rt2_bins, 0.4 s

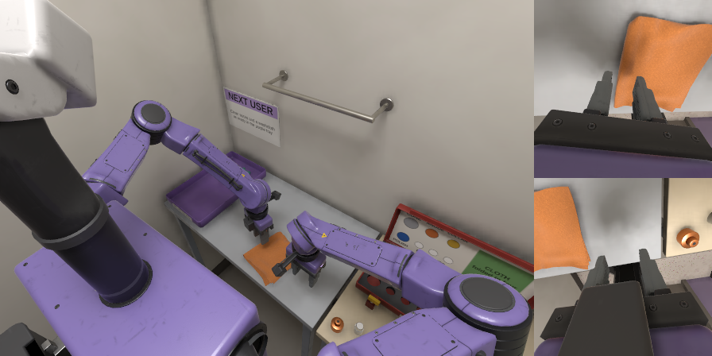R 377 -92 902, 1 0 -100, -10 -100 0, 46. L 436 114 857, 0 -1 -100, -30 -95 0, 32. Base. Camera 34 -278 1638, 56 48 -68, 60 -80 -7

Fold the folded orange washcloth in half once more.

0 128 128 128 129 128 129 130 128 128 128 128 128 128 169 128 128 128
